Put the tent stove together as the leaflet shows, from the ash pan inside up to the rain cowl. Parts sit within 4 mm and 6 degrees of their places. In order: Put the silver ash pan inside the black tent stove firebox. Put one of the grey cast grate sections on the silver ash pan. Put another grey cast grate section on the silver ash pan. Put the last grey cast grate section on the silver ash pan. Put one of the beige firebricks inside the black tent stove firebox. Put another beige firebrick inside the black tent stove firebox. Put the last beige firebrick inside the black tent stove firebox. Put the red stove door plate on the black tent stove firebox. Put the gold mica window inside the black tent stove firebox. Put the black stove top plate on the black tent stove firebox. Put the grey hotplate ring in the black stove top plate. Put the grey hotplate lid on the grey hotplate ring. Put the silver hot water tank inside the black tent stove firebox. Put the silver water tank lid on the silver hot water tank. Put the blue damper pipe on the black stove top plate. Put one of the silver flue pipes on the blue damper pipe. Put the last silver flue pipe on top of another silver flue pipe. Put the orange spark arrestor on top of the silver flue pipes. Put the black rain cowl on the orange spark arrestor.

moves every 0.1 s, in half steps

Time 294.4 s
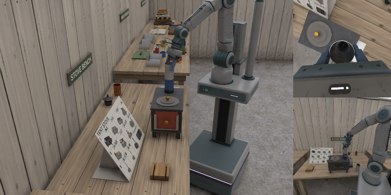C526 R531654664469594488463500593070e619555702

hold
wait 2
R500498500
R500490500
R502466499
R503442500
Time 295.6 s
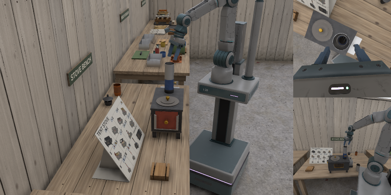C526 R537638667473596489463500593079e628555711

R572576558510506474500
R566596567512508470500
R557602569512508467500
R544606572512508467500
R534608575512506467500
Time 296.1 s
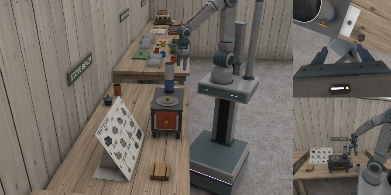C526 R554662685499600500469500595084e624555708

R525608577511506469500
R515608577509506470500
R504608579509506473500
R495608578509506475500
R489604573506504482500
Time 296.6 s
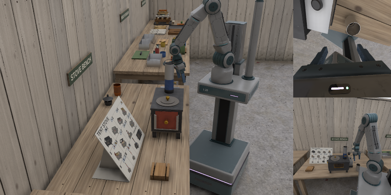C526 R558691705527596507475500597084e591563689

R486596562504502486500
R489578544
R491556525500502497500
R497528510
R498510501
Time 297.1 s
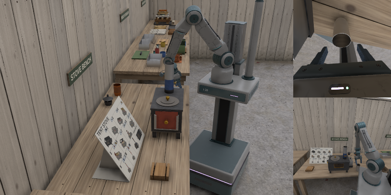C526 R555709716534594508477501597084e568576688

hold
R500498500
hold
hold
hold
R499498498
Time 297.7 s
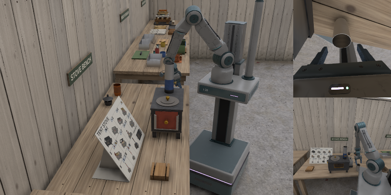C526 R555709716534594508477500597084e568576688

hold
hold
hold
R501526502
R501550502
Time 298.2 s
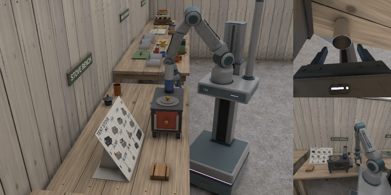C526 R555713716534594508476500597084e567577688

R498558501
R500550500
R501538502
R500526500501498502483
R500512500
